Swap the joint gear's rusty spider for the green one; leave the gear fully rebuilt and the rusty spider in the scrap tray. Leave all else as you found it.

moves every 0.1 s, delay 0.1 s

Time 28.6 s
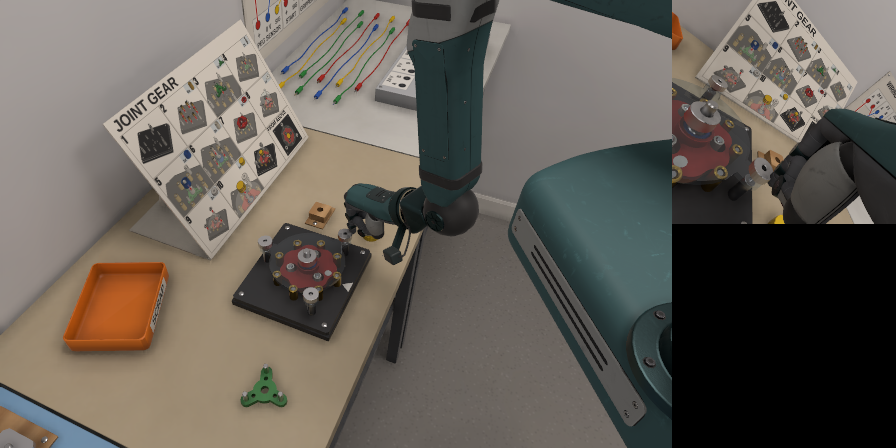C546 R509667403480595524436469570000t522544581i517546624m506543575e533538381

Ri499507502
hold
R497501496
R501500498i500497499
R504499501500500500500i501494499
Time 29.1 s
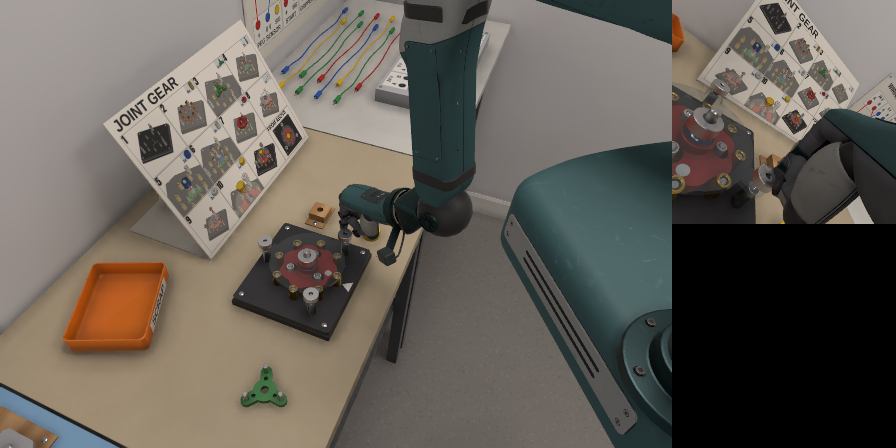C546 R507667403479595524436468570000t522544581i516557627m506543575e533538381

R504496501500501500500i501494498
R502489500i501493498
R502486500i501493498
R504494500500501501500i500496499
R506504500500502502500i500499500
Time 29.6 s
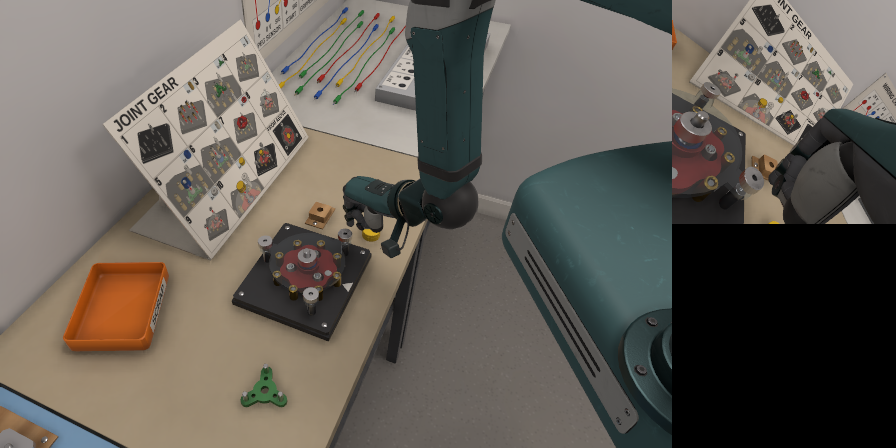C546 R509662404480595525437468570000t522544581i517548625m506543575e534534381

R504511500
R501513500
R500509499
hold
hold
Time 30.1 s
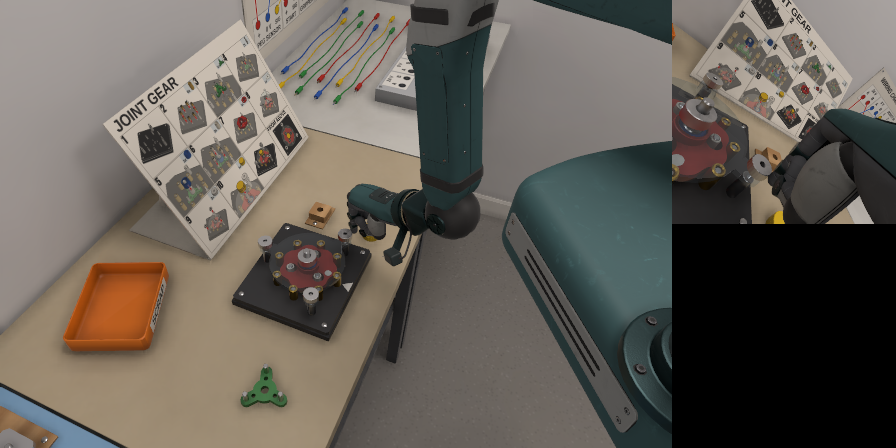C546 R510667404478594525438467572000t522544581i517547624m506543575e534539382

R500500500
R495499500500499500500
R489498499500498500500
R487498497500497500500
R486499492500496500500
R489500485500496499500
